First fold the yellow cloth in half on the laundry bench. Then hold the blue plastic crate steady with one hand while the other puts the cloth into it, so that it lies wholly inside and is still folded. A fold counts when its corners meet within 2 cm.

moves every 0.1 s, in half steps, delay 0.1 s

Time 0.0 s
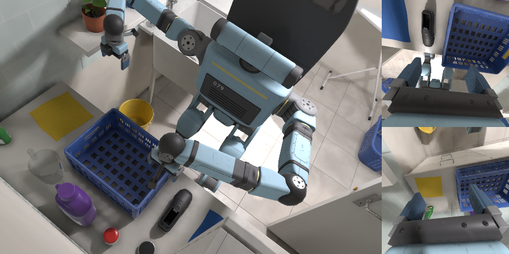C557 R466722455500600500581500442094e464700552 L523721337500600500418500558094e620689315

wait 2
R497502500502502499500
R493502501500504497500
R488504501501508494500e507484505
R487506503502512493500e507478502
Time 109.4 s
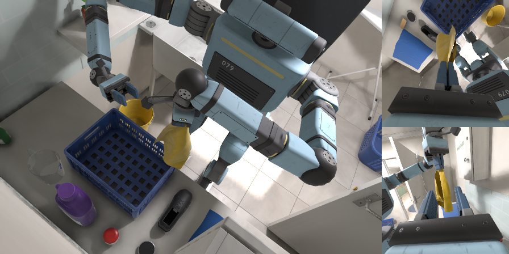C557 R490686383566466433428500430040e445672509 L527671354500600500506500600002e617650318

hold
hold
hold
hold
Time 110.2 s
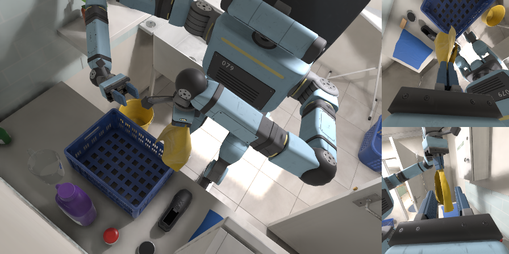C557 R490686383566466433428500430040e445672509 L527671354500600500506500600002e617650318

hold
hold
hold
hold
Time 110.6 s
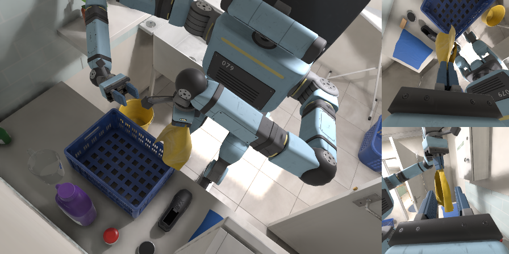C557 R490686383566466433428500430040e445672509 L527671354500600500506500600002e617650318

hold
hold
hold
hold
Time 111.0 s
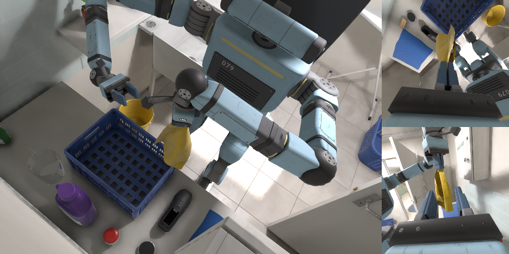C557 R490686383566466433428500430040e445672509 L527671354500600500506500600002e617650318

hold
hold
hold
hold
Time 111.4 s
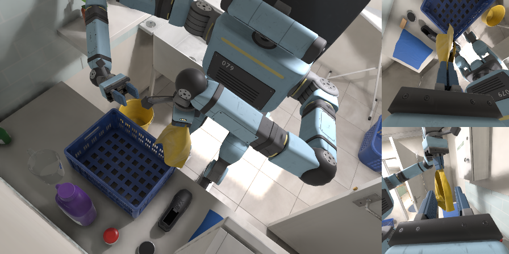C557 R490686383566466433428500430040e445672509 L527671354500600500506500600002e617650318

hold
hold
hold
hold
L498500497499496506500
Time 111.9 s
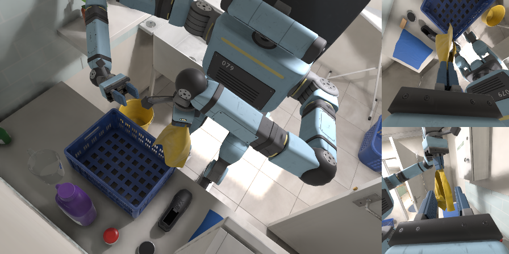C557 R490686383566466433428500430040e445672509 L527671354500600500506500600002e617650318

L495498497497492510500
L492498493494486515500
L491498492493482521500
L491496492494480522500
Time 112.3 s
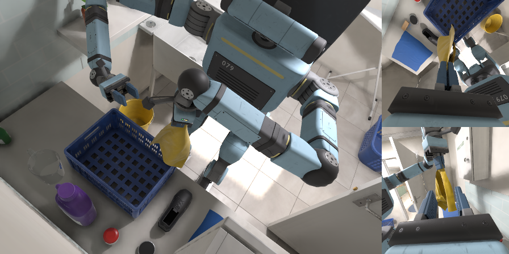C557 R490686383566466433428500430040e445672509 L526671353493600497499503600002e619649317

L493496491494480522500
L491496489492480522500
L490498490492480522500
L490496490494480522500
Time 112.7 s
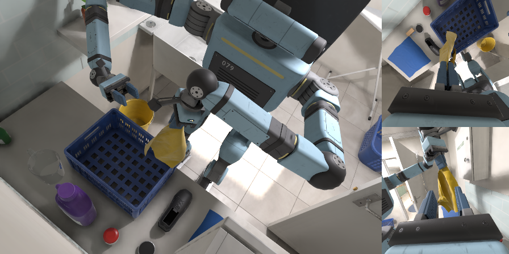C557 R490686383566466433428500430040e445672509 L524670351477597489483507598002e623649315

L491496489494480522500
L491496489492480522500
L491496489492480522500
L491494489493480521500
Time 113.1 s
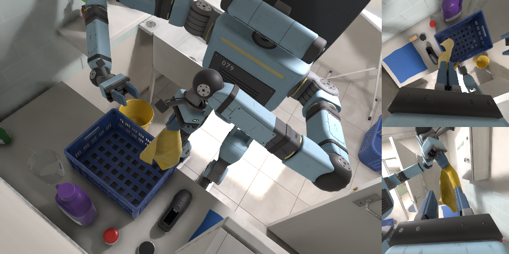C557 R490686383566466433428500430040e445672509 L522669349463591479466508594002e626648314

L491494489494480522500
L493496491493480523500
L493496491492480522500e508488501
L491494489493480521500
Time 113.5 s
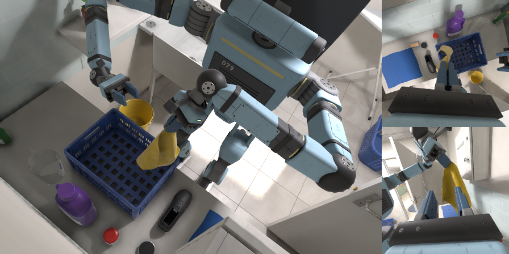C557 R490686383566466433428500430040e445673509 L520668346453582468451506587002e628648314

L493494491493480521500
L494496492495484517500
L497498492497488512500
L499498496498494507500
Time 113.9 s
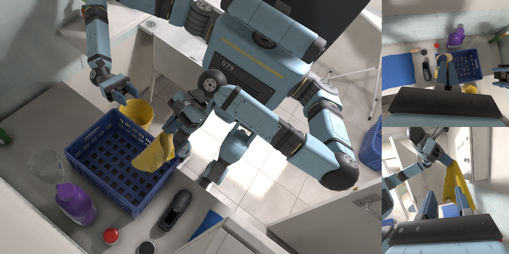C557 R490686383566466433428500430040e445673509 L518667344447573457438501579002e629646314

hold
hold
hold
hold
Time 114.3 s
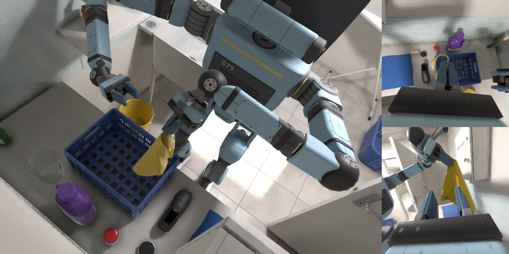C557 R490686383566466433428500430040e445673509 L518667344445570455436500577002e629646314

hold
hold
hold
hold
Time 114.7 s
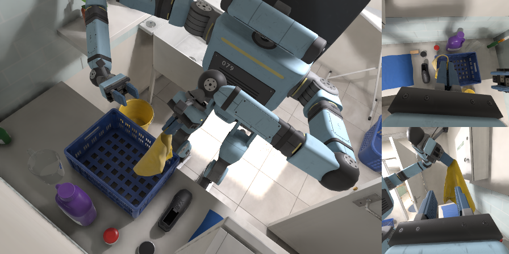C557 R490686383566466433428500430040e445673509 L518667344445571455436500577002e629646314

hold
hold
hold
hold
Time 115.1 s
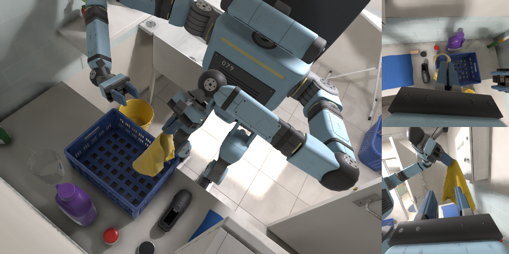C557 R490686383566466433428500430040e445673509 L518667344446571455436500577002e629646314

hold
hold
hold
hold
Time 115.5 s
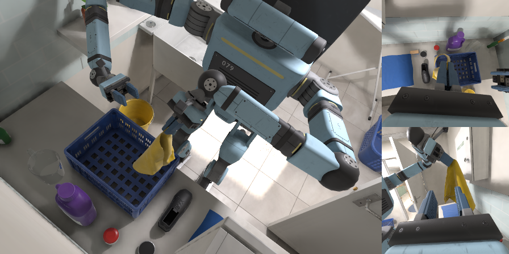C557 R490686383566466433428500430040e445673509 L518667344446571455436500577002e629646314

hold
hold
hold
hold
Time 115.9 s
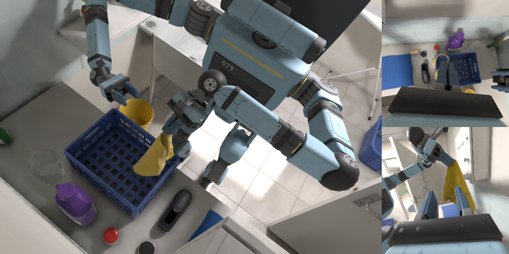C557 R490686383566466433428500430040e445673509 L518667344446571455436500577002e629646314

hold
hold
hold
hold
